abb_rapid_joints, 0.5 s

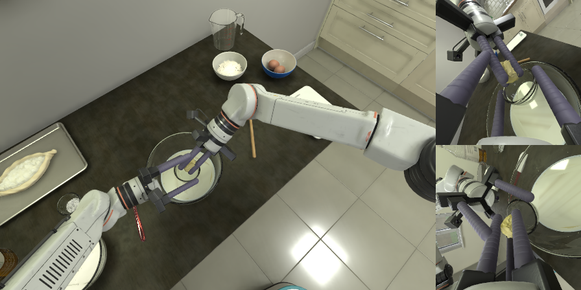R joints 94 14 70 56 140 71 105, 715 110 184, -17 79 -58, 91 -10 -41, 22. L joints 105 40 40 80 55 -61 38, 718 107 181, 20 -96 -17, -87 -9 -49, 85. Torso joints 698. Camera 459 101 762, 44 -15 -89, -37 -93 -3
T_ROB_R: MoveAbsJ [94.0,14.2,70.5,55.8,140.2,71.0,105.4], vmax, fine, tool0;
T_ROB_R: g_MoveTo 22.2;
T_ROB_L: MoveAbsJ [104.6,40.1,40.5,79.9,55.1,-61.4,38.0], vmax, fine, tool0;
T_ROB_L: g_MoveTo 84.5;
Set_torso [697.7];

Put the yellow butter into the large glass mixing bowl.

T_ROB_R: MoveAbsJ [98.5,13.8,65.5,55.5,138.3,71.4,107.0], vmax, fine, tool0;
T_ROB_R: g_MoveTo 21.1;
T_ROB_L: MoveAbsJ [108.6,45.0,37.3,88.2,54.9,-58.4,34.0], vmax, fine, tool0;
T_ROB_L: g_MoveTo 75.6;
Set_torso [698.6];
